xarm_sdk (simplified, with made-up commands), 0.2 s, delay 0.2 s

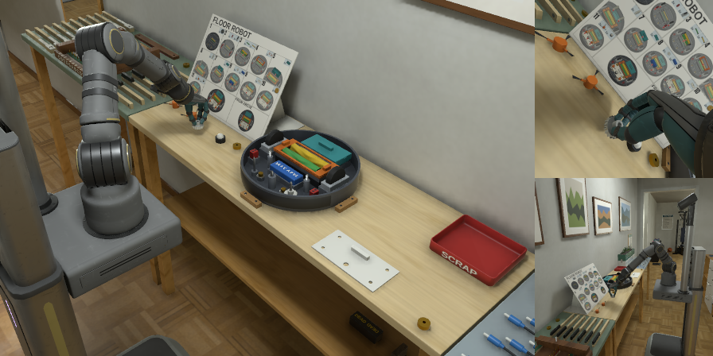R 485 292 53, 0 0 -100, 99 12 0, 8, tips 13 29 105, 20 50 105, 5 50 105. Base. Camera -317 -985 922, 52 62 -59, 76 -65 1
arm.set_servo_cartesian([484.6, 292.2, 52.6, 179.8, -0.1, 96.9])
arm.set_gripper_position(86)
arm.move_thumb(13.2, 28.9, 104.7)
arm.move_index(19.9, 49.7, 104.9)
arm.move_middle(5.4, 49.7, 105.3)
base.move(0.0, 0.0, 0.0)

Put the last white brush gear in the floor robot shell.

arm.set_servo_cartesian([481.1, 206.6, 108.1, 180.0, -0.3, 108.3])
arm.set_gripper_position(0)
arm.move_thumb(13.2, 38.4, 101.7)
arm.move_index(19.2, 46.2, 104.1)
arm.move_middle(5.2, 45.2, 103.4)
base.move(0.0, 0.1, 0.0)
